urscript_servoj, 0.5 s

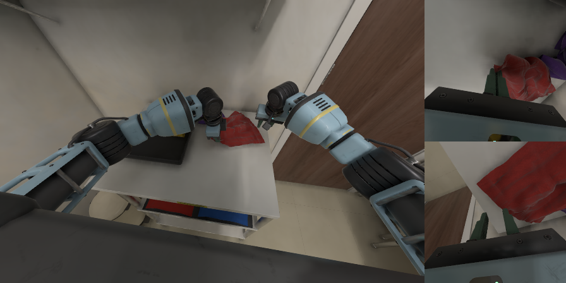R joints 93 17 -65 61 53 -82 45, 689 -156 62, 31 0 -95, 11 99 4, 32. L joints 93 16 -73 76 66 -84 -34, 588 47 51, 14 -14 -98, 99 1 14, 2. Torso joints 431. Base. Head 8 50. Camera 177 11 517, 64 9 -76, 15 -99 0
servoj([1.6271, 0.2976, -1.1269, 1.0579, 0.9186, -1.4233, 0.7804]) # right
rq_move(180) # right
servoj([1.6278, 0.2802, -1.2781, 1.3294, 1.1543, -1.4659, -0.5898]) # left
rq_move(250) # left
set_torso([0.431])
set_base([0.000, 0.000, 0.0000])
set_head([0.1461, 0.8665])

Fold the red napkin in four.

servoj([1.6445, 0.2402, -1.1063, 0.9762, 0.9852, -1.5669, 0.9158]) # right
rq_move(194) # right
servoj([1.6324, 0.3439, -1.3101, 1.4281, 1.1930, -1.5164, -0.8084]) # left
rq_move(255) # left
